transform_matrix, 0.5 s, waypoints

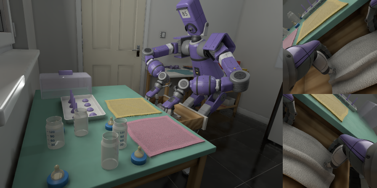R 463 37 701, -8 1 -100, 100 1 -8, 44, tips 15 17 124, 21 77 125, 4 76 125, -13 74 122. L 465 227 701, -8 0 -100, -100 -1 8, 44, tips 15 -17 124, 21 -76 125, 4 -77 125, -13 -74 122. Base. Camera 1076 985 1142, -46 -84 -30, -89 46 7
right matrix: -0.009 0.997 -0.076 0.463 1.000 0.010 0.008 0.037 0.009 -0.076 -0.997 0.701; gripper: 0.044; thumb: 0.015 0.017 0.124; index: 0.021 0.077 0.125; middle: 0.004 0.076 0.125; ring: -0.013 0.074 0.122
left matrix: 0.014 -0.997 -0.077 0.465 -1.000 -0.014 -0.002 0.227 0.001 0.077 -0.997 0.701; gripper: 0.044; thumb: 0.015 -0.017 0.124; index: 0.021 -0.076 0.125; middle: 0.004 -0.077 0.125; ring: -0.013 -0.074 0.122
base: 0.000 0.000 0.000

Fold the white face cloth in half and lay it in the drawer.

right matrix: -0.011 0.996 -0.085 0.462 1.000 0.011 0.004 0.037 0.004 -0.085 -0.996 0.696; gripper: 0.010; thumb: 0.016 0.037 0.122; index: 0.021 0.062 0.124; middle: 0.004 0.066 0.124; ring: -0.013 0.064 0.122
left matrix: 0.013 -0.996 -0.084 0.465 -1.000 -0.013 -0.001 0.228 0.000 0.084 -0.996 0.697; gripper: 0.010; thumb: 0.016 -0.038 0.122; index: 0.021 -0.061 0.123; middle: 0.004 -0.067 0.124; ring: -0.013 -0.065 0.122
base: 0.000 -0.001 0.001
